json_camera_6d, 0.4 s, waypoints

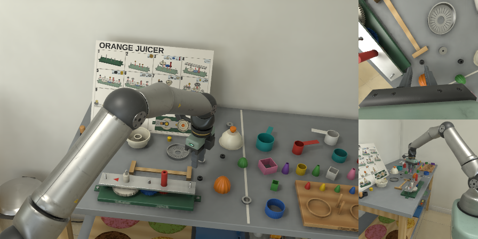R 62 138 1344, -6 81 58, 54 -47 70, 31. Base. Camera 990, 5 -81 -59
{"arm": {"position": [0.062, 0.138, 1.344], "rotation": [-0.839, -0.357, 0.411, 0.542, -0.467, 0.699], "gripper": 0.031}, "base": [0.000, 0.000, 0.000]}

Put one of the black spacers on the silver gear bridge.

{"arm": {"position": [0.074, 0.182, 1.384], "rotation": [-0.819, -0.375, 0.434, 0.571, -0.461, 0.679], "gripper": 0.031}, "base": [0.000, 0.000, 0.000]}
